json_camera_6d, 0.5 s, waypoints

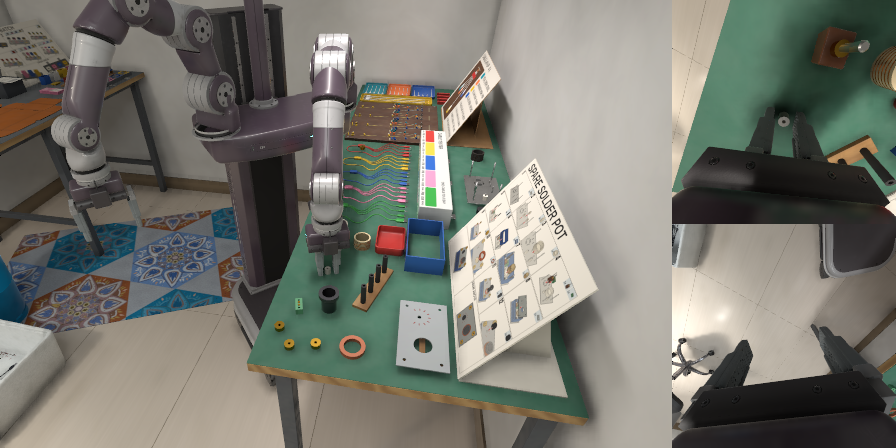R -500 7 918, 0 81 59, 86 -30 42, 94. L -20 107 992, 0 81 59, 98 -12 16, 28. Base. Camera 1482, 0 -81 -58
{"right": {"position": [-0.500, 0.007, 0.918], "rotation": [-0.513, -0.504, 0.695, 0.858, -0.300, 0.416], "gripper": 0.094}, "left": {"position": [-0.020, 0.107, 0.992], "rotation": [-0.196, -0.577, 0.793, 0.981, -0.116, 0.159], "gripper": 0.028}, "base": [0.000, 0.000, 0.000]}

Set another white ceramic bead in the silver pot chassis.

{"right": {"position": [-0.500, 0.007, 0.918], "rotation": [-0.513, -0.503, 0.696, 0.858, -0.299, 0.417], "gripper": 0.094}, "left": {"position": [-0.020, 0.106, 0.992], "rotation": [-0.196, -0.572, 0.796, 0.981, -0.111, 0.162], "gripper": 0.019}, "base": [0.000, 0.000, -0.001]}
